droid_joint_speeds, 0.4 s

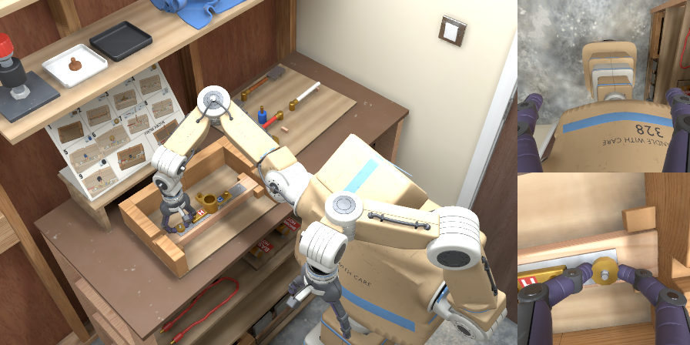R joints 16 113 -32 114 -67 14 123, 216 -562 69, 0 0 -100, 96 -26 0, 21, tips 0 -18 145, 0 20 145. L joints 170 -11 -124 76 -66 86 -100, 280 44 395, 0 0 -100, 0 -100 0, 126, tips 0 75 146, 0 -74 147. Torso joints 488. Base. Camera 739 390 1446, -46 -50 -74, -71 71 -4

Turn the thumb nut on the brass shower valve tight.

[0.00, 0.00, 0.01, -0.01, 0.00, 0.01, 0.00, 0.82, 0.000, -0.085, 0.045, 0.000, 0.110, 0.063, 0.00, 0.00, 0.00, 0.00, 0.00, 0.00, 0.00, 0.00, 0.000, 0.000, 0.000, 0.000, 0.000, 0.000, 0.000, 0.000, 0.000, 0.000]
